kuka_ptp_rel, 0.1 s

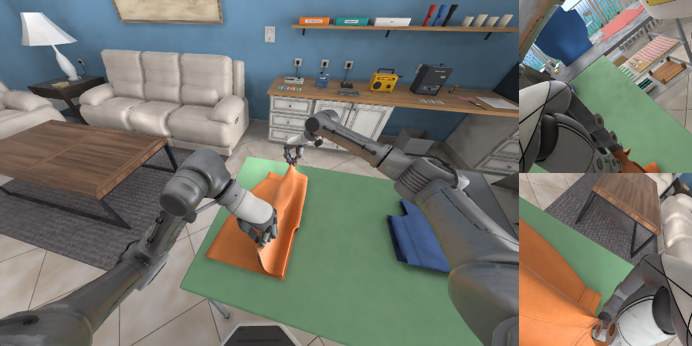R joints 63 42 -52 79 85 -67 -24, 745 -165 129, -4 -8 -100, 41 91 -9, 0, tips 18 47 134, 18 62 135, 5 57 136, -11 54 132. L joints 33 18 -27 145 82 -103 -10, 346 -10 205, -5 -13 -99, 34 93 -14, 0, tips 17 -40 135, 27 -55 136, 7 -55 137, -11 -51 132. Torso joints 713. Base. Camera 139 -3 637, 73 -1 -69, -2 -100 0

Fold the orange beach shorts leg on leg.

R: PTP_REL {A1 0.40, A2 -0.70, A3 -0.50, A4 -0.68, A5 -0.34, A6 -0.22, A7 0.22}
L: PTP_REL {A1 -1.08, A2 2.51, A3 0.15, A4 -0.26, A5 0.85, A6 2.43, A7 -2.18}
SET_torso({t1 -0.8})
